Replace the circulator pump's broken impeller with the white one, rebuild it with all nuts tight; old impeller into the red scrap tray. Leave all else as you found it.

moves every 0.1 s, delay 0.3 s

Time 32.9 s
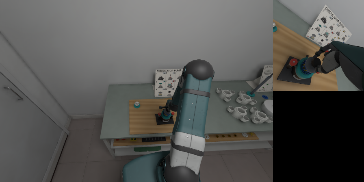C547 R566702387500600500526500597007t501531624i528561625m506544570e555565333

Rt496498500i505502500
Rt498496500i501505500
Rt506493500i494508500
Rt514491500i487509500
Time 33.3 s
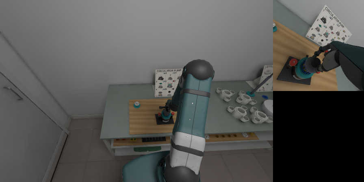C547 R566702387500600500526500597006t499531625i531560625m506544570e555565333

Rt516493500i484507500
Rt499501500i501499500
Rt503499500i498501500m500499503
Rt504499499i496501500m500499504
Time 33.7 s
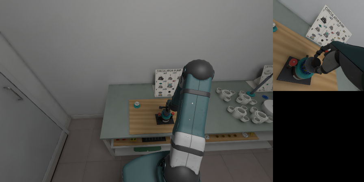C547 R566702387500600500526500597018t506524625i524569626m506544570e555565333

hold
hold
Rt501506500i498495500
Rt501505500
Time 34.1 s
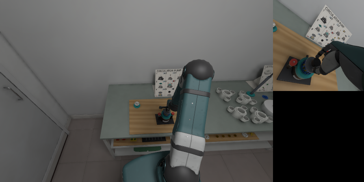C547 R566702387500600500526500597019t512523625i518571626m506543573e555565333

Rt501505500i500494500
Ri501496499
Rt501509498i501490497m500500498
Rt501515496i502485495m500500497
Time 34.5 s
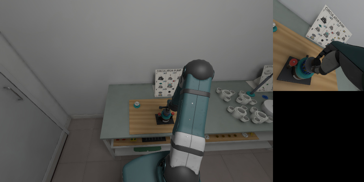C547 R566702387500600500526500597016t515525625i515569626m507543574e555565333

Rt501517495i502484495m500500497
Rm500500497
Rm500500497
Rt501511497i501489497m500500497
Rt501507499i501493499m500500497
Rt501509498i501492498m500500502
Rt500496500i500504500m500500504
Ri500504500m500500505
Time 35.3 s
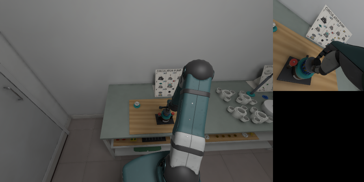C547 R566702387500600500526500597015t515526624i515567625m507543568e555565333

Rt501496500m500501504
Ri499502500m500501503
Rt502499500m500501503
Rt501501500i499499500
Rt501507499i501493499
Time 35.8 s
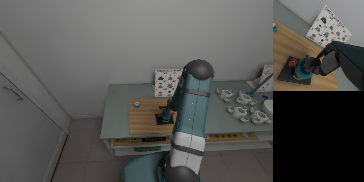C547 R566702387500600500526500597021t515522624i515571625m507544573e555565333

Rt501516497i502484497m500500501
Rt501520496i503480496
Rt496518496i503482495
Ri503482495m499500501
Rt496518495i504482494
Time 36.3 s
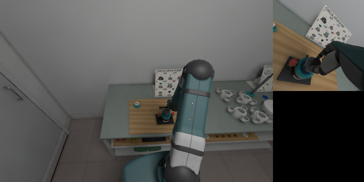C547 R566702387500600500526500597015t517526624i515567625m507544576e555565333

Rt496519495i504481494
Rt496521495i504481494
Rt497522496i503481494
Rt499523496i502480494
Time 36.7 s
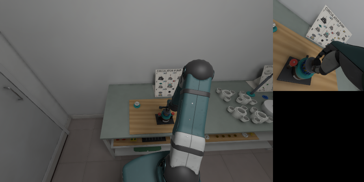C547 R566702387500600500526500597014t513526624i518566625m506544576e555565333

Ri500480494
Rt503522496i497481494m500500501
Rt495503500i503498500
Rt494500500i504502500
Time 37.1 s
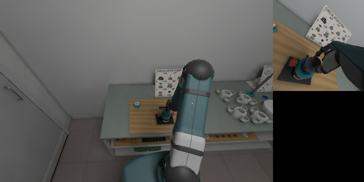C547 R566702387500600500526500597009t504530624i527563625m506544577e555565333

Rt496498500i504503500
Rt501495500i499506500
Rt510492500i491508500
Rt517491500i484508500
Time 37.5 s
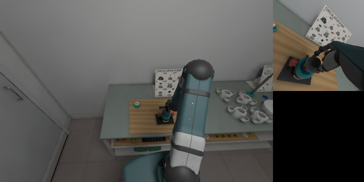C547 R566702387500600500526500597006t497531624i532561625m506544577e555565333

Rt517493500i484506500
Rt511501499i490498500
Rt505511498i497489498
Rt502519496i502481496
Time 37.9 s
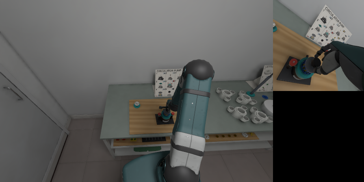C547 R566702387500600500526500597018t509524625i521570625m506544577e555565333

Rt497518495i503481495
hold
Rt496518495i503482494
Rt497519495i504481494
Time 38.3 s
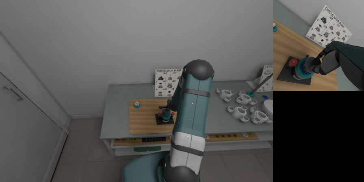C547 R566702387500600500526500597015t516526624i515567625m506544577e555565333

Rt497520495i504481494
Rt498521496i504481494
Rt499522496i502480494
Rt501523496i501480494
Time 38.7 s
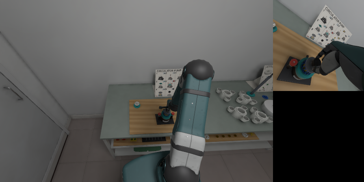C547 R566702387500600500526500597014t511526624i519566625m506544577e555565333

Rt503522496i499480494
Rt495504500i504497500
Rt495501500i504500500
Rt495499500i504503500
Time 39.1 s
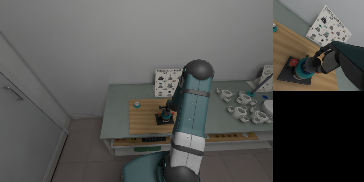C547 R566702387500600500526500597008t503530624i528562625m506544577e555565333

Rt499497500i501504500
Rt506493500i494508500
Rt514491500i486509500
Rt518492500i482507500
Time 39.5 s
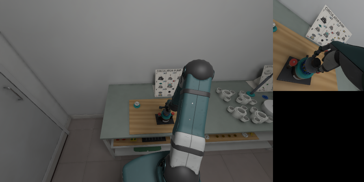C547 R566702387500600500526500597007t496531624i533562625m506544577e555565333

Rt514497499i487502500
Rt508507498i495492498
Rt503516497i501483497
Rt501520496i502480496
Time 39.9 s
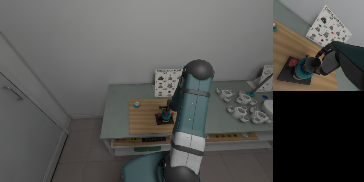C547 R566702387500600500526500597020t512523625i518571625m506544577e555565333

Rt497517496i503482496
Rt497518495i503482494
Rt496518495i504482494
Rt497520495i504481493
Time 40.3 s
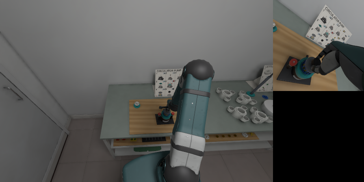C547 R566702387500600500526500597014t516526624i515567626m506544577e555565333

Rt497521495i504481494
Rt498522496i503481494
Rt500523496i502480494
hold
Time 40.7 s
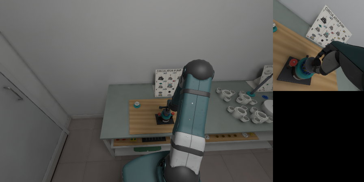C547 R566702387500600500526500597013t510527624i520566625m506544577e555565333

Rt505522496i498481494
Rt496502500i504499500
Rt494499500i505502500
Rt496497500i503504500
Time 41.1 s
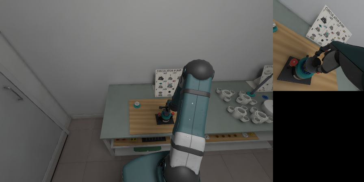C547 R566702387500600500526500597006t501531624i528561625m506544577e555565333

Rt502494500i497507500
Rt511492500i489509500
Rt517492500i483508500
Rt516495500i485504500
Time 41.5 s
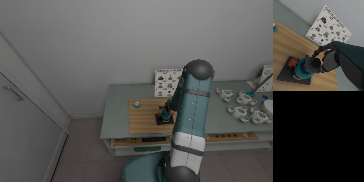C547 R566702387500600500526500597008t496530624i533563625m506544577e555565333

Rt510503499i492496499
Rt505513498i499486498
Rt502519496i502480496
Rt498518496i503482496
